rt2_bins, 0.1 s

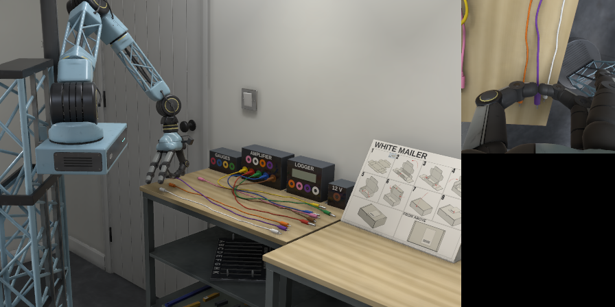R 316 419 55, 10 -21 -97, -59 -80 12, 0, tips 0 -12 157, 30 111 167, 0 9 160, -30 114 166. Base. Camera 548 -1797 757, -1 97 -26, 100 1 1

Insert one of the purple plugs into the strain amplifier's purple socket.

0 131 124 131 129 129 155 255 128 129 127 128 128 128 128 127 127 128 128 128 128 128 128
